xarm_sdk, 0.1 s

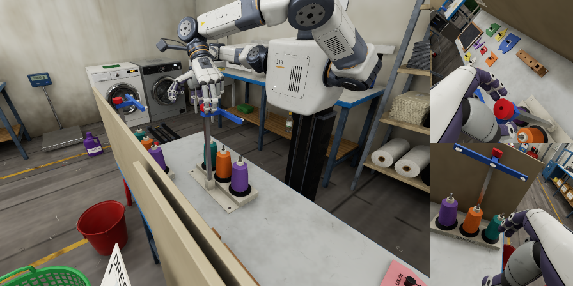R 459 -302 238, 25 22 -94, 96 -18 21, 73, tips 15 3 124, 24 91 126, 6 91 125, -10 40 66, -22 39 59. L 542 29 318, 0 0 -100, -19 -98 0, 44, tips 15 -17 125, 23 -77 125, 6 -77 125, -10 -41 66, -22 -40 59. Camera 857 555 535, -48 -73 -49, -82 57 -4
right.set_servo_cartesian([458.9, -301.7, 238.0, 167.3, -14.6, 82.4])
right.set_gripper_position(650)
right.move_thumb(14.9, 2.5, 124.5)
right.move_index(24.0, 91.0, 125.6)
right.move_middle(6.1, 90.9, 125.1)
right.move_ring(-9.8, 39.8, 65.6)
right.move_little(-21.5, 39.2, 59.1)
left.set_servo_cartesian([542.2, 28.9, 317.8, -179.7, 0.1, -11.2])
left.set_gripper_position(390)
left.move_thumb(15.4, -17.5, 124.7)
left.move_index(23.3, -76.5, 125.3)
left.move_middle(6.0, -76.5, 125.1)
left.move_ring(-9.9, -40.6, 65.9)
left.move_little(-21.6, -39.5, 59.3)

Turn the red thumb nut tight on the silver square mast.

right.set_servo_cartesian([458.8, -301.6, 238.1, 167.3, -14.6, 82.4])
right.move_thumb(14.9, 2.8, 124.5)
right.move_index(23.9, 91.4, 125.4)
right.move_middle(6.1, 91.1, 125.1)
right.move_ring(-9.8, 39.8, 65.8)
right.move_little(-20.9, 39.0, 58.3)
left.set_servo_cartesian([540.8, 28.5, 318.1, -179.8, 0.1, -11.2])
left.set_gripper_position(196)
left.move_thumb(15.4, -29.4, 124.7)
left.move_index(23.3, -64.7, 125.3)
left.move_middle(6.0, -64.8, 125.1)
left.move_ring(-10.0, -40.8, 66.1)
left.move_little(-21.4, -39.5, 59.3)
